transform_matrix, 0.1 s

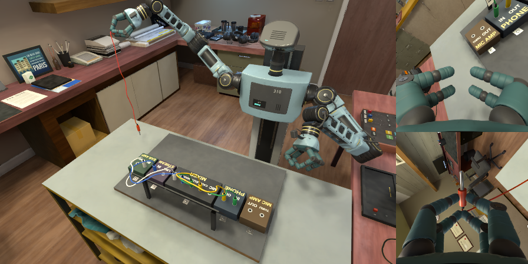R 370 -685 552, 74 -55 -39, -1 57 -82, 8, tips 18 -11 130, 19 13 130, -19 4 130, -19 -6 130. L 490 210 171, 77 0 -64, -42 -76 -49, 22, tips 19 19 109, 19 -19 109, -19 -19 109, -19 19 109. Base. Camera 1128 170 777, -69 -40 -61, -48 88 -4
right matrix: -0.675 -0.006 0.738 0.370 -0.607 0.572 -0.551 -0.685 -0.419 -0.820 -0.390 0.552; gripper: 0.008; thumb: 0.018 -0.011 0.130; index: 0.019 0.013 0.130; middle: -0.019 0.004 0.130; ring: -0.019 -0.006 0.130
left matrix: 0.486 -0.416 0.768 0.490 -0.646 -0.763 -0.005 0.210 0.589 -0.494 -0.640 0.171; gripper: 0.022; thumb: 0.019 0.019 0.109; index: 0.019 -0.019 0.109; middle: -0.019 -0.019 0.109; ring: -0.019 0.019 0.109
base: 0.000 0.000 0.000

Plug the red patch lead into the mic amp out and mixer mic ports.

right matrix: -0.675 -0.005 0.738 0.370 -0.606 0.574 -0.551 -0.685 -0.421 -0.819 -0.390 0.552; gripper: 0.000; thumb: 0.019 0.002 0.124; index: 0.019 -0.010 0.119; middle: -0.019 -0.017 0.117; ring: -0.019 0.015 0.117
left matrix: 0.486 -0.416 0.769 0.490 -0.646 -0.763 -0.005 0.210 0.589 -0.494 -0.640 0.171; ring: -0.019 0.019 0.110
